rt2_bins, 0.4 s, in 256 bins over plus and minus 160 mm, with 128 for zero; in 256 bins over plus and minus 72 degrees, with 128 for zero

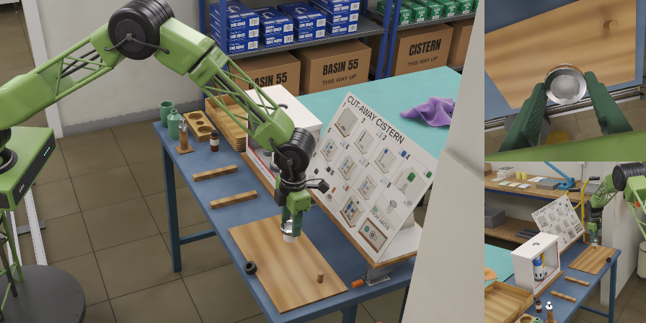R 985 -206 910, 0 0 -100, 45 -89 0, 52. Base. Camera 961 -1389 1908, -7 83 -56, 100 9 0

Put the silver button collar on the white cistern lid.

0 123 183 192 128 128 173 153 128 128 128
